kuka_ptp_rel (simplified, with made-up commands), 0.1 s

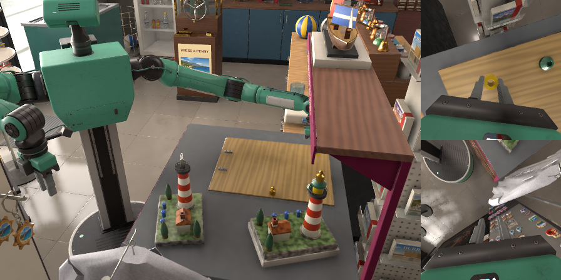R joints 122 34 -118 90 -63 81 109, 630 -198 337, 0 1 -100, 88 48 1, 28. L joints 25 67 -4 53 61 -81 -6, 502 853 85, 19 10 -98, 44 -90 -1, 30. Torso joints 677. Base. Camera 1501 -85 954, -78 33 -53, 41 91 -2

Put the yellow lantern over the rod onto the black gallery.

R: PTP_REL {A1 -0.02, A2 -0.03, A3 0.00, A4 -0.05, A5 0.00, A6 0.00, A7 -0.02}
L: PTP_REL {A1 -3.90, A2 0.84, A3 1.98, A4 5.66, A5 0.92, A6 -0.90, A7 4.31}
L: GRIP(20.3)
